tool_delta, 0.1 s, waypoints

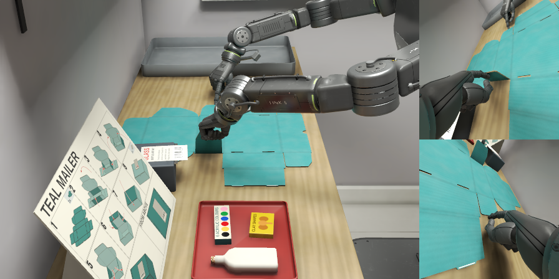R 26 713 1664, -1 100 0, -67 0 -74, 0, tips 28 66 80, 29 96 101, 4 34 54, -8 32 49, -19 31 46. L 4 655 1213, -1 100 0, 61 0 -79, 0, tips 27 -66 79, 30 -98 99, 4 -34 54, -8 -31 50, -19 -31 45. Camera 719, -1 46 89, 100 3 0

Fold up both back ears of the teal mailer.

R500500500500500500500t500501500i504504497m500500500r500500500l500500501 L539449512500501499500t500500500i501498499m500500500r500500500l500500500
